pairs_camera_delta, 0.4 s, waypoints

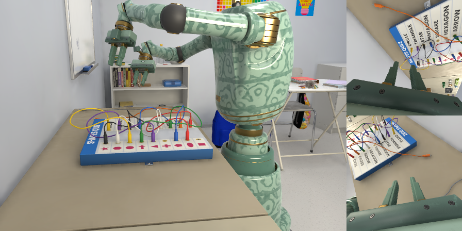R -161 -155 1363, -17 86 -47, -97 -7 24, 30. L -218 -199 1094, -21 97 -15, 88 12 -46, 30. Base. Camera 359, 1 -97 -26

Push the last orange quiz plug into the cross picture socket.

R: position x=+0 y=+1 z=+0 | L: position x=-41 y=+19 z=+58 rotation rx=-7.3 ry=+20.4 rz=+12.0 | base forward=+0 left=+0 turn_left=+0.0
